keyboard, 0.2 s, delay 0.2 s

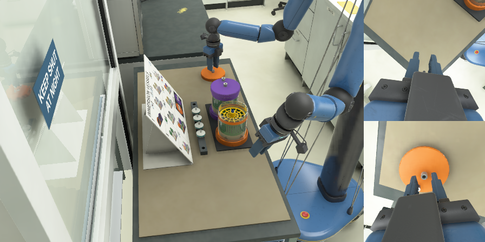R 110 968 1578, 0 100 0, -75 0 -66, 32. L 199 807 804, -40 90 16, 79 24 56, 25. Base. Camera 1026, -3 64 77, 100 5 0

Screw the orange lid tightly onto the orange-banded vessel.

R> f6
